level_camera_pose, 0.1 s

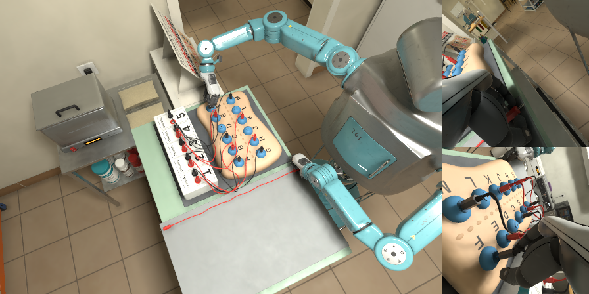R -88 941 684, -32 92 -21, 47 -4 -88, 14, tips 15 26 125, 15 68 125, 7 44 77. L 280 1042 410, 0 100 0, 41 0 -91, 11, tips 18 -29 106, 17 -65 108, 7 -43 74. Base. Camera 1896, -3 89 45, 100 3 0
R478735421468592479547496412014t500500500i500500500m500500500 L570760352500600500541500409011t500500500i500500500m500500500 B500500500

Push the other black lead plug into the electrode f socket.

R480734422455586477543498410015t501500500m499501501 L570761352500600500541500409011i499500500
